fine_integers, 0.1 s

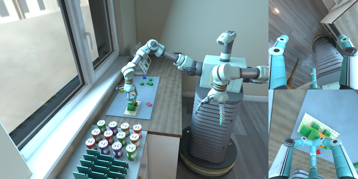R 405 -596 114, 0 0 -100, -98 -20 0, 0, tips 0 -8 133, 6 3 134, -6 3 134. L 510 -16 240, 0 0 -100, 0 -100 0, 142, tips 0 82 147, 71 -41 147, -71 -41 147. Base. Camera 1325 -52 841, -75 -41 -51, -44 89 -7
40482,-59650,11439,24308,-19895,78,0,0,-816,13316,591,300,13420,-640,343,13377,51041,-1586,24036,-31396,-3,29,14210,0,8201,14656,7109,-4104,14653,-7108,-4106,14653,0,0,0

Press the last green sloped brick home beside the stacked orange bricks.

40469,-59588,11256,24312,-19893,72,0,0,-515,13141,24,31,13044,-168,85,13099,51030,-1572,24042,-31398,-3,33,14210,0,8202,14656,7110,-4105,14652,-7108,-4106,14653,16,5,2
